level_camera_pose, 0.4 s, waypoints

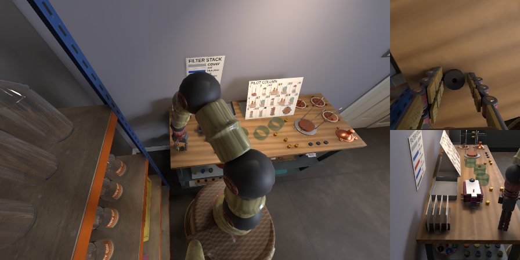R -88 899 451, 1 100 0, 98 -1 -20, 43. Base. Camera 924, 0 83 55, 100 0 0
R478725363501600500598499480043 B500500500

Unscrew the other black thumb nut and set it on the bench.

R481697364500600500597500475050
